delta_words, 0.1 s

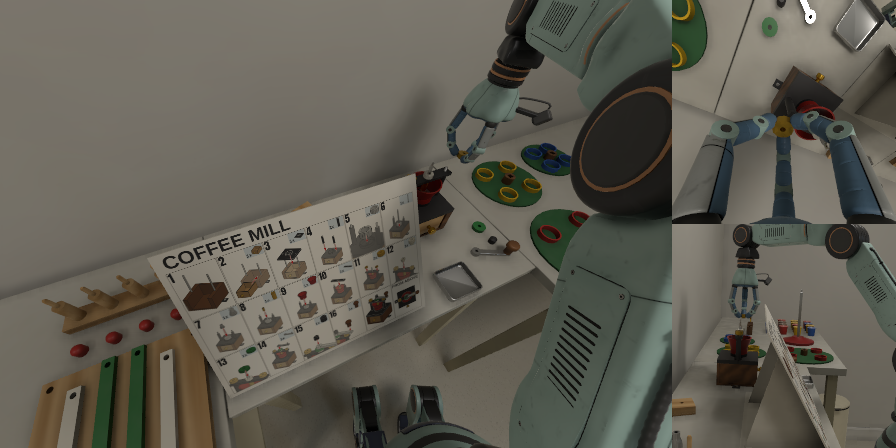R 286 352 475, -9 100 -4, -91 -10 -41, 19, tips 0 -18 146, 15 8 146, -15 8 146. Camera 557, 0 79 61, 100 0 0

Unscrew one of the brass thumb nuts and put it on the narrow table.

R right 14 down 12 away 3 tipnear 1 cw 24 tipright 2 close 15t500513494i487490492m512491493
